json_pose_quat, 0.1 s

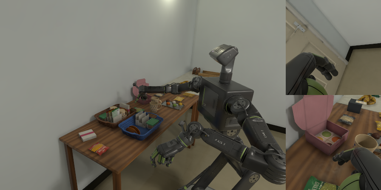R 410 -730 124, 35 -34 -87, -68 -73 1, 96, tips 15 -12 123, 24 105 124, 6 106 125, -10 40 66, -22 39 60. L 468 290 239, 18 1 -98, -98 0 -18, 47, tips 15 -16 124, 24 -78 125, 6 -78 125, -10 -40 66, -21 -39 60. Base. Camera 679 932 830, -17 -92 -36, -98 17 2
{"right": {"position": [0.410, -0.730, 0.124], "rotation": [0.095, 0.901, -0.354, 0.231], "gripper": 0.096, "thumb": [0.015, -0.012, 0.123], "index": [0.024, 0.105, 0.124], "middle": [0.006, 0.106, 0.125], "ring": [-0.010, 0.040, 0.066], "little": [-0.022, 0.039, 0.060]}, "left": {"position": [0.468, 0.290, 0.239], "rotation": [0.068, -0.704, 0.705, -0.062], "gripper": 0.047, "thumb": [0.015, -0.016, 0.124], "index": [0.024, -0.078, 0.125], "middle": [0.006, -0.078, 0.125], "ring": [-0.010, -0.040, 0.066], "little": [-0.021, -0.039, 0.060]}, "base": [0.000, 0.000, 0.000]}

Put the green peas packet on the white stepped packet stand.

{"right": {"position": [0.410, -0.731, 0.121], "rotation": [0.095, 0.901, -0.355, 0.230], "index": [0.023, 0.106, 0.124], "little": [-0.021, 0.039, 0.060]}, "left": {"middle": [0.006, -0.079, 0.125]}}
